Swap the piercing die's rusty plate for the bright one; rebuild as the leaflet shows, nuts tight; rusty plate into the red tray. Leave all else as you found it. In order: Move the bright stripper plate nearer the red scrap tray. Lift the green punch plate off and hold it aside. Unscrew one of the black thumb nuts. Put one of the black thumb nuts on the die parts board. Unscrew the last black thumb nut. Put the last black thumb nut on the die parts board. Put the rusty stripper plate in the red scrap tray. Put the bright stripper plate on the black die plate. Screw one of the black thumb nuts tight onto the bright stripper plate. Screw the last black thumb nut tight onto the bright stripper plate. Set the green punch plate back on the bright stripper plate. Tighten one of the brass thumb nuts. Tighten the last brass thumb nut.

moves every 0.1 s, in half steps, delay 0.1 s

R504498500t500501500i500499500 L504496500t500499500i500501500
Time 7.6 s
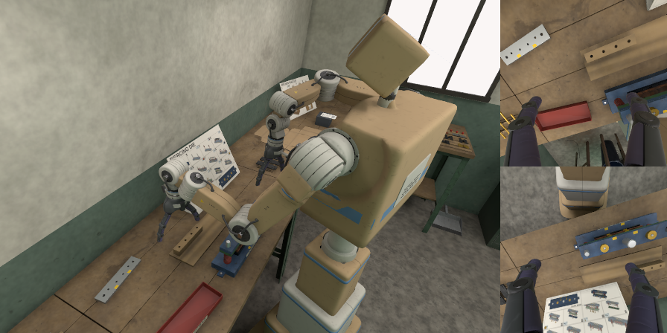C534 R534666487500600500429500429126t500426646i500574647e578578512 L454684427500600500571500571126t500575646i500426647e512647398

R507488499500492500500t500512500i500488500 Lt500488500i500512500
R512474498500480500500e503470499 Li500512500
R514462497500464500500t500510499i500489499e506446496 Lt500489500i500511500
R518458494500450500500t500507499i500490499e509440495 Lt500493500i500511500
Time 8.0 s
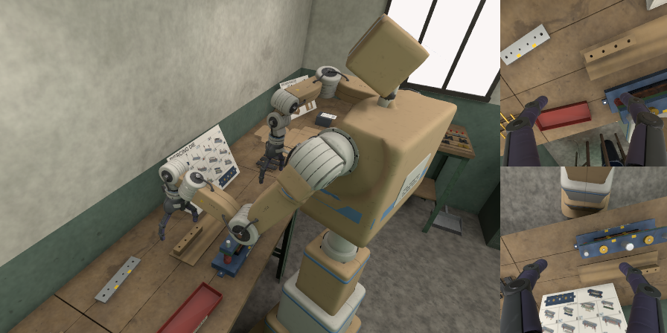C534 R536660487500600500445500417105t500438646i500560647e579572512 L454684427500600500571500571106t500561646i500439647e512647398

R518456494500442500500t500506500i500489500e512448498 Lt500494500i500511500
R518456494500438500500t500506500i500488500e512456498 Lt500495500i500511500
R517458496500434500500t500506500i500488500 Lt500494500i500511500
R517460496500434500500t500507500i500488500 Lt500493500i500511500
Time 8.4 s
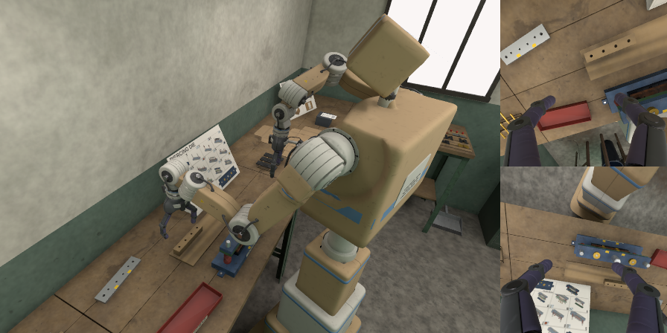C534 R538652486499600500482500402086t500445646i500548647e582561512 L454684427500600500571500571088t500555646i500451647e512647399

R517460496500434500500t500508500i500495500 Lt500492500i500511500
R516460493499434497500t500508500i500495500 Lt500492500i500504500
R515460495501434498500t500508500 Lt500492500i500505500
R515458495500432500500t500497500i500498500 Lt500492500
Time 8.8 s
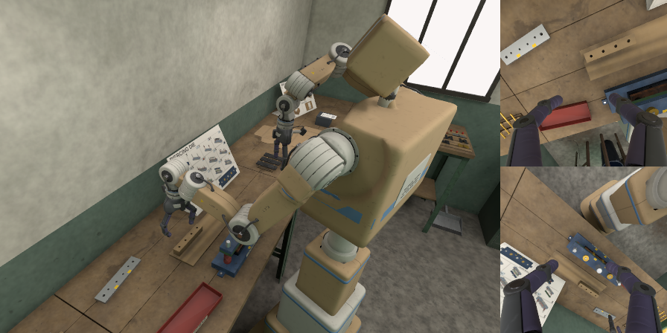C534 R541644485500600500532500405069t500455646i500541647e585553512 L454684427500600500571500571069t500545646i500460647e512647398

R518456494500436500500t500509500i500480497 Lt500493500
R518454494500442500500t500504500i500499500 Lt500497499i500511498
R517458496500452500500t500517498i500481496 Lt500484497i500529493
R515464495500462500500t500501500i500509501 Lt500493499i500509499
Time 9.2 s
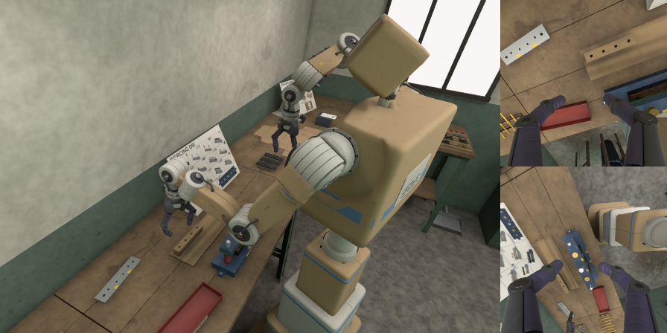C534 R544634484499600500571501430045t500465645i500528645e589546511 L454684427500600500571500571037t500532645i500478644e512647398

R512474496500476500500t500498500 Lt500501501i500491502
hold
hold
Lt500502500i500495500
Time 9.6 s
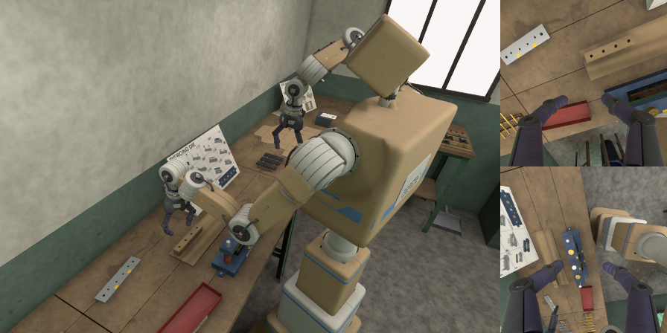C534 R545632483499600500576501435061t500461646i500538646e590543511 L454684427500600500571500571055t500536646i500465647e512647399

hold
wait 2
R507496499
hold
R506496500
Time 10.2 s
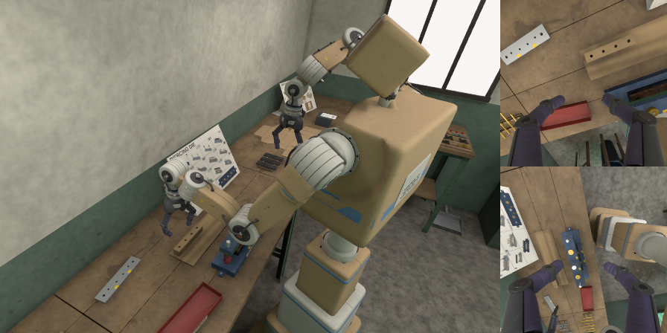C534 R545632483499600500576501435062t500461646i500539646e591543511 L454684427500600500571500571058t500537646i500463647e512647399

hold
hold
hold
L501494503499502502500
L497486507500506506500
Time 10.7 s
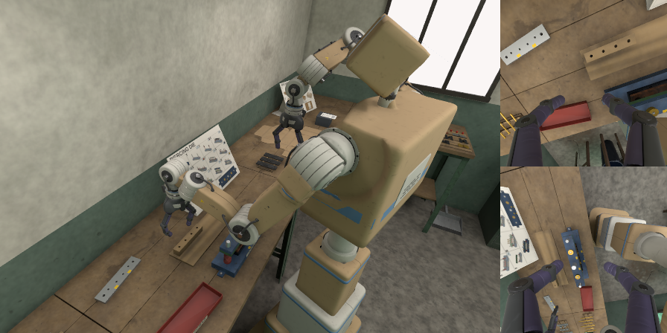C534 R545632483499600500576501435062t500461646i500539646e591543511 L454684427500600500571500570058t500537646i500463647e512647399

L489474515502514512500
L484460524501524518500
L481446535501534524500
L479434546498542532500e481490503
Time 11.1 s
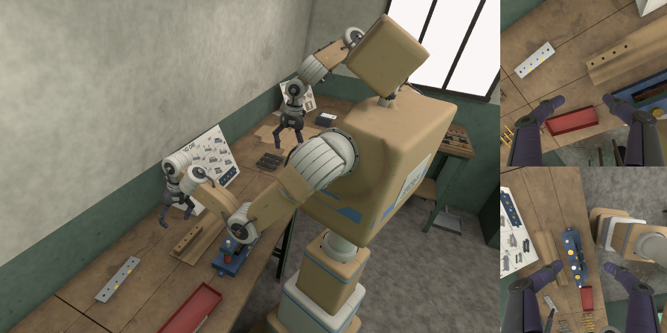C534 R545632483499600500576501435062t500461646i500539646e591543511 L450676432487599501581510557058t500537646i500463647e511646400

L477422556497550538500e477488499
L481412563495560543500e475486498
L487404568490568550500e475484498
L493406571482572555500e473482493
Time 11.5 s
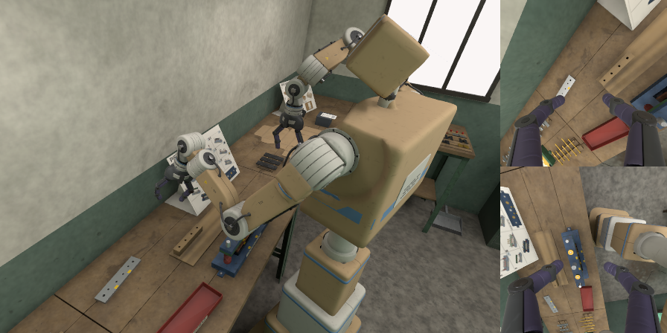C534 R545632483499600500576501435062t500461646i500539646e591543511 L444658446459591508590539519058t500537646i500463647e506643399

L496416572476576559500e468480483
L502436570466582562500e465480469
L508466566455588563500e461480454
L515506558446592562500e460476438
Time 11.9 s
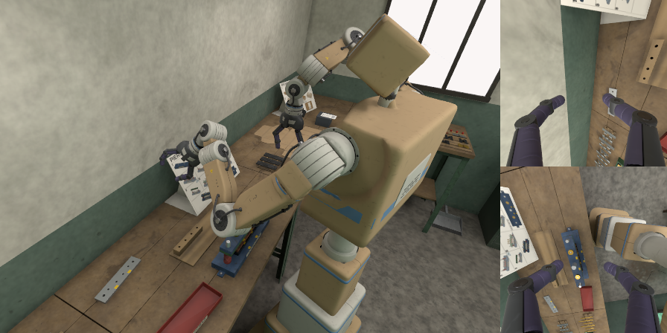C534 R545632483499600500576501435062t500461646i500539646e591543511 L443645461430569521556570456058t500537646i500463647e498639392

L525550545439594553500e462470430
L539584531434598544500e462458430
L548596520434600535500e459452442
L556590516437602528500e459444462
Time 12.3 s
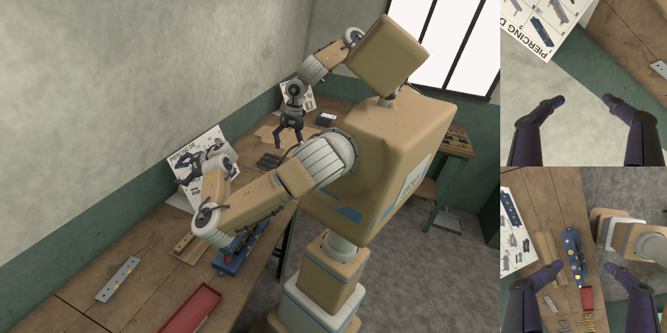C534 R545632483499600500576501435062t500461646i500539646e591543511 L451662470433559545474538411058t500537646i500463647e488629378

L558566522443600522500e459436485
L548536520451592519500e456426506
L535516510454584518500e455416514
L518506492455574514500e461412516
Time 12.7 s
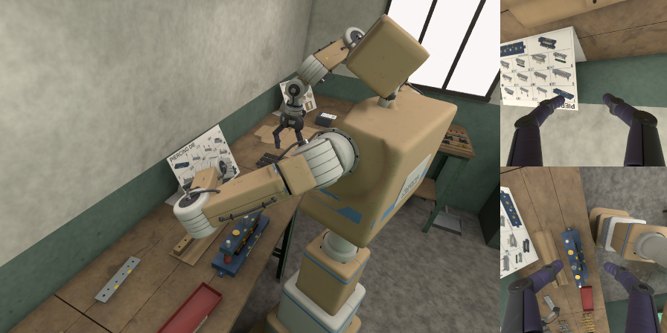C534 R545632483499600500576501435062t500461646i500539646e591543511 L461670473457570557420500440058t500537646i500463647e479614377

L506502470454566512500e467410512
L495500448453556509500e474412506
L487490432454552507500e481412503
L483478426457544504500e487414499
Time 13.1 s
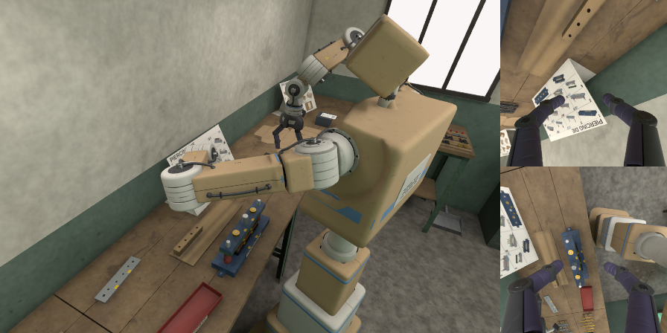C534 R545632483499600500576501435062t500461646i500539646e591543511 L460671463472583548405482476058t500537646i500463647e473595377

L484468424458538502500e492418503
Re498502499 L483456426461534499500e497420501
L484446429466530499500e502426501
L488440430470526499500e507426494
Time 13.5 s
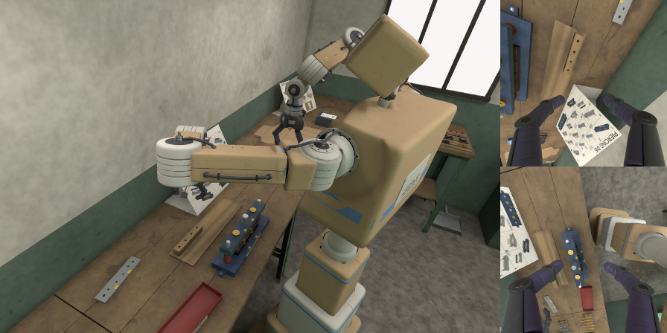C534 R545632483499600500576501435062t500461646i500539646e591543511 L457664447482594530403479507058t500537646i500463647e473579375

L490438429471522497500e509430493
L494440430474516496500e511442494
L498438432476514495500e514444493
L501442435479510494500e515448489
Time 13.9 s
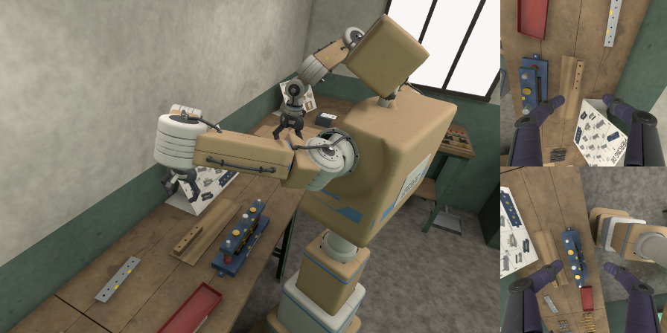C534 R545632483499600500576501435062t500461646i500539646e591543511 L455652431488598515404485524058t500537646i500463647e476566371

L504444437481508492500e517450490
L508448443484504491500e515460489
L509452452489502491500e515466491
L509458458490502492500e514472493
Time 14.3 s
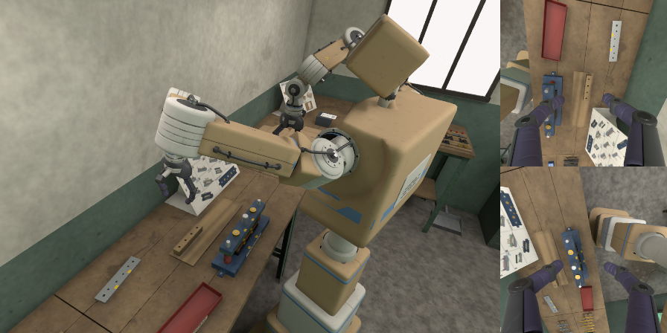C534 R545632483499600500576501435062t500461646i500539646e591543511 L456642418495600505405494530058t500537646i500463647e479557367

L510464465492502494500e511476494
L512470470493500495500e510480496
L511478479496500494500e508484497
L508484486
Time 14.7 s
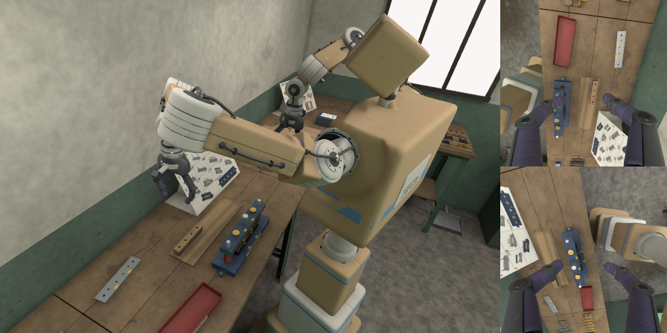C534 R545632483499600500576501435062t500461646i500539646e591543511 L458636411500600501405500531058t500537646i500463647e482553364

L506488492
hold
L504496500498498499500
hold
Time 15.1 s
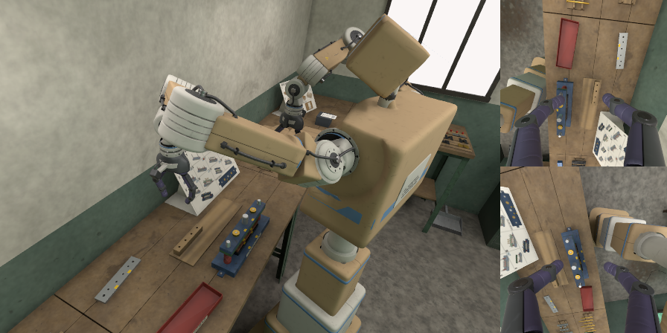C534 R545632483499600500576501435062t500461646i500539646e591543511 L458635410500600500405500530058t500537646i500463647e482553364

hold
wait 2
L505496498
L507494499
hold
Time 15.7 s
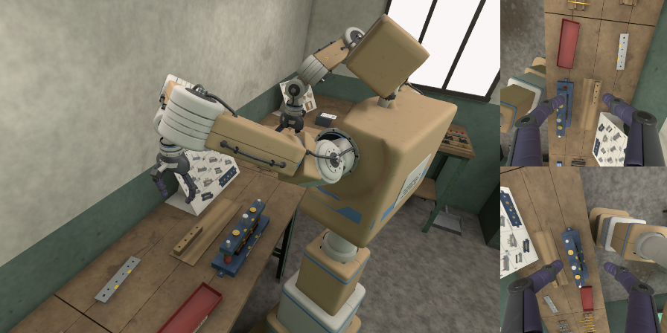C534 R545632483499600500576501435062t500461646i500539646e591543511 L459635410500600500405500530058t500537646i500463647e482552364

hold
hold
R504502500 L504500500
R504510500e493522501 L504508500e493524501
R504520500e492538503 L504520500e491546501
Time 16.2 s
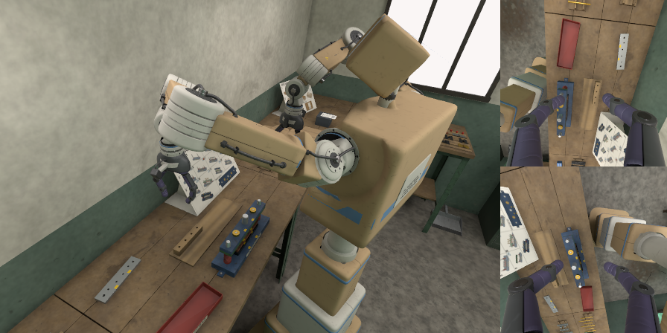C534 R545633483499600500576501435062t500461646i500539646e590545512 L459635410500600500405500530058t500537646i500463647e482554363

R504530502e492548503 L504530500e491556501
R502538501500500500500e492552503 L504536502e493552501
R504548500e490558504 L504546500e495550502
R504550500e490558503 L504550500e497548503
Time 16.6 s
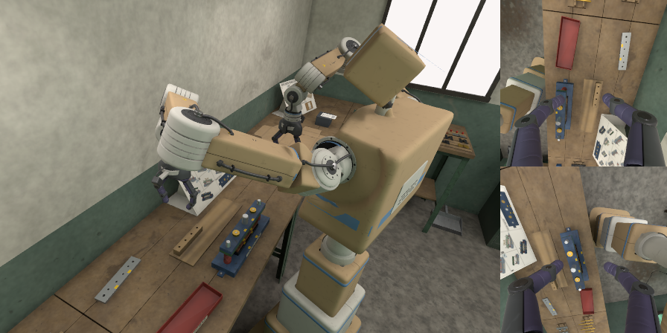C534 R545642483500600500576500435062t500461646i500539646e589556513 L459645410500600500405500530058t500537646i500463647e480566363

R504544500e493554501 L504542500e498544504
R504538500500500500500e494548500 L504536500e498540504
R504534500e496544500 L504534500e498538504
R504536500e496546500 L504536502e498538504
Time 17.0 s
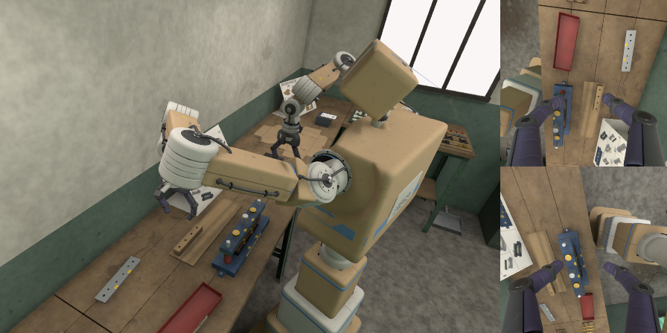C534 R545650483500600500576500435062t500461646i500539646e588566514 L459653410500600500405500530058t500537646i500463647e480575363

R504538500e496546498 L502536501e498540504
R504540500e494548498 L503538499e498542504
R504538500e496548498 L504536500e498542504
R504538500e496548500 L504538500e498542504
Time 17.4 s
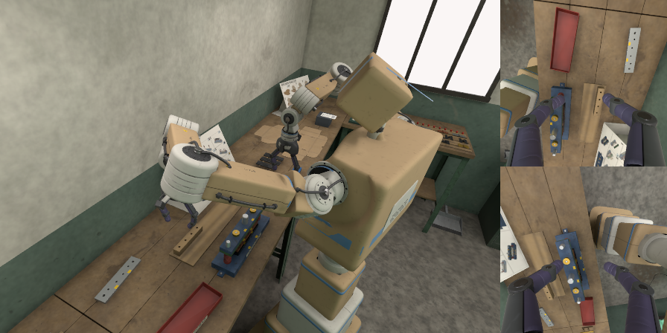C534 R545659483500600500576500435062t500461646i500539646e588576515 L459662410500600500405500530058t500537646i500463647e480584363

R504540500e494550500 L504540500e498542504
R503538499e494546498 L504536500e498540504
R504538500e494546498 L504536500e498540504
R504538500e496548500 L504536500e498542504
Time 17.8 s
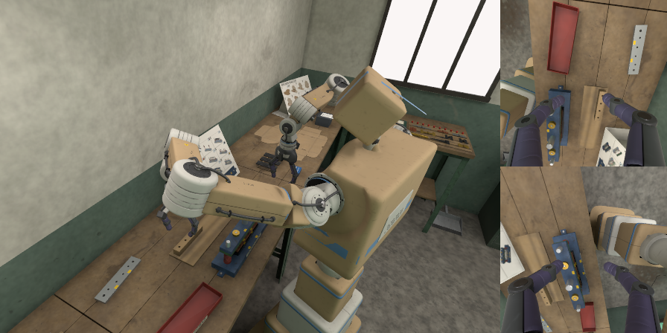C534 R545668483500600500576500435062t500461646i500539646e587586515 L459671410500600500405500530058t500537646i500463647e480593363

R504540502e496550500 L503538499e498542504
R502540501e496550500 L503540499e498544504
R503540499e494550500 L504540502e498544504
R504540500e494550500 L504538502e498542504
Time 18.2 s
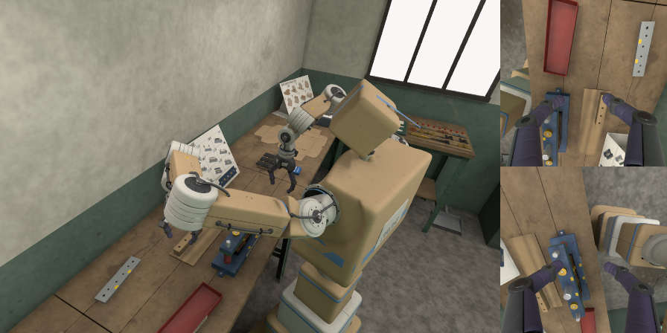C534 R545677483500600500576500435062t500461646i500539646e587597516 L459680410500600500405500530058t500537646i500463647e480602363

R504540500e495552502 L504538500e498544504
R504532500e496546500 L503530499e499538502
R504522500e496536498 L503520499e501530503
R504510500e496524498 L504510500
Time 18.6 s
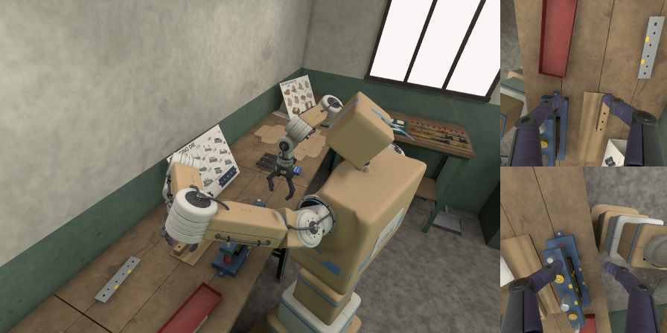C534 R545685483500600500576500435062t500461646i500539646e586606516 L459688410500600500405500530058t500537646i500463647e480610363

hold
hold
hold
hold
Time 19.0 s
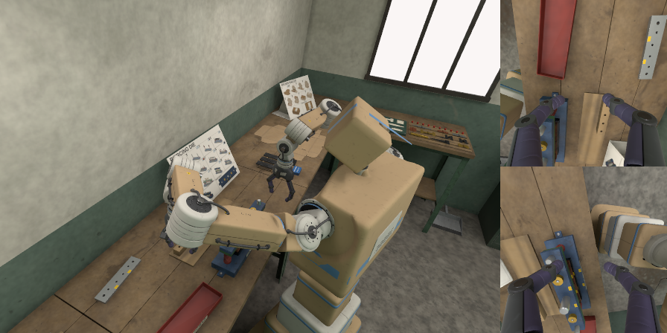C534 R545686483500600500576500435062t500461646i500539646e586607517 L459689410500600500405500530058t500537646i500463647e480611363

hold
B502502500
B509508498
B520515496
B528522496
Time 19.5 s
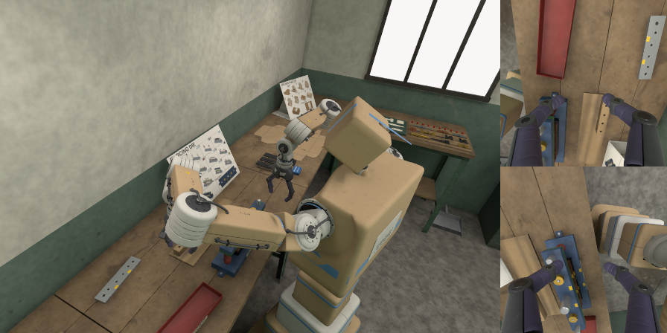C534 R543686484499600500576501435062t500461646i500539646e581608517 L456688411500600500405500530058t500537646i500463647e474611364

B533527495
B532526494
B528522495
B520516497
